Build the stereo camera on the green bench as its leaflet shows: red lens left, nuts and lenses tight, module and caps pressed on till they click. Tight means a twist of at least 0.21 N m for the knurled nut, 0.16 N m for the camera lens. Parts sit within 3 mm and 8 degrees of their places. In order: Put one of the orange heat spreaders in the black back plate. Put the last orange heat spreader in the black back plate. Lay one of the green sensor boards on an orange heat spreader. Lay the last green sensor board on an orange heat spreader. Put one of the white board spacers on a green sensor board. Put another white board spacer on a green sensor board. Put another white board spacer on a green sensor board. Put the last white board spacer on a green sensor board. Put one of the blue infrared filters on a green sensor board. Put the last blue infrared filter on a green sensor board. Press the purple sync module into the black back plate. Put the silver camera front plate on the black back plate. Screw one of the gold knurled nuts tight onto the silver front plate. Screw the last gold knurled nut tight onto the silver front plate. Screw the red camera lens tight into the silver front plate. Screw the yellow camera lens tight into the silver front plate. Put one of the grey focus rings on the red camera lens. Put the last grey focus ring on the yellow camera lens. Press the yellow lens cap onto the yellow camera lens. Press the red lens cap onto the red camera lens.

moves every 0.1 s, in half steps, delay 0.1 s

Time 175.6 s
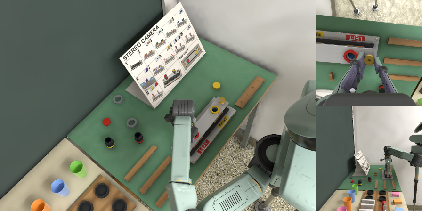C557 R495775378500600500435500424025e495730289

R499500498500612500500e498504501
R499500498500610500500e501498502
R499500498498612501500e498502501
R499500498498614501500e498500501
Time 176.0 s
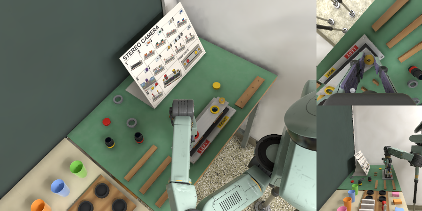C557 R495775378500600500400500499025e495730289

R499500498500614500500e504490499
R499500498500614500500e502498499
R499500498498614501500e502496499
R499500498498614501500e499500498
